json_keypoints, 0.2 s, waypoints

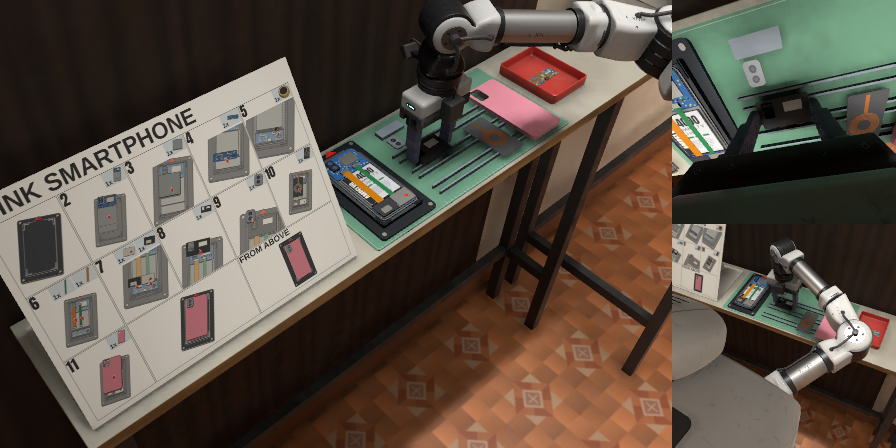R 722 141 20, 0 0 -100, 9 -100 0, 67. Base. Camera 95 782 783, 55 -40 -74, -58 -81 1
{"arm": {"points": [721.9, 140.6, 139.7, 718.1, 184.2, 19.7, 726.2, 97.1, 19.7]}, "base": [0.0, 0.0, 0.000]}

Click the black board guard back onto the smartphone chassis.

{"arm": {"points": [721.6, 141.8, 146.7, 718.0, 183.1, 26.8, 725.8, 100.9, 26.6]}, "base": [0.0, 0.2, 0.000]}
